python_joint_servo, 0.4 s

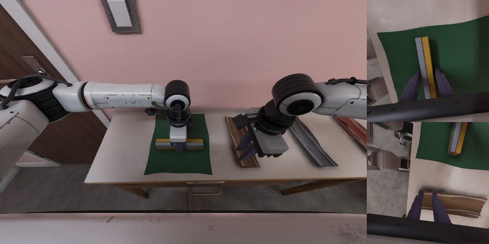R joints 92 58 -95 134 89 -87 -14, 324 -207 867, 0 0 -100, 100 0 0, 24. L joints 81 17 -92 104 -99 88 -3, 383 15 816, 0 0 -100, 100 -1 0, 40. Torso joints 313. Base. Head 0 52. Camera 145 0 1275, 61 0 -79, 0 -100 0
right.servo_j([1.600, 1.008, -1.651, 2.332, 1.546, -1.522, -0.252])
right.gripper.move(0.024)
left.servo_j([1.419, 0.298, -1.607, 1.817, -1.733, 1.530, -0.053])
left.gripper.move(0.040)
torso.move(0.313)
base.move(0.000, 0.000, 0.000)
head.move(0.000, 0.909)

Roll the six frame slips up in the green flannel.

right.servo_j([1.599, 0.993, -1.649, 2.339, 1.545, -1.523, -0.230])
right.gripper.move(0.040)
left.servo_j([1.436, 0.300, -1.592, 1.824, -1.713, 1.546, -0.050])
